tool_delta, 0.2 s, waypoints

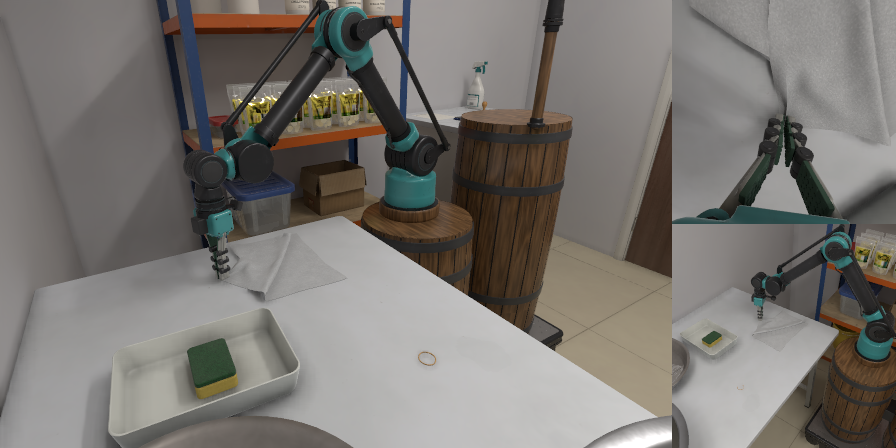R -290 478 831, -1 100 0, 76 0 -65, 2. Camera 498, -1 40 92, 100 3 0

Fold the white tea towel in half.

R500503502499500500503
